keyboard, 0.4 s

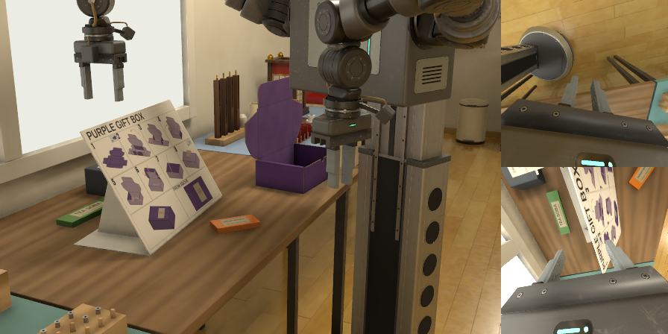R -336 223 1390, 1 100 0, 91 -1 -42, 76. L 164 334 1087, 0 100 0, -77 0 -63, 25. Base. Camera 546, 0 27 96, 100 0 0

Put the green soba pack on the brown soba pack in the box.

R> a54 f48 w34 q1
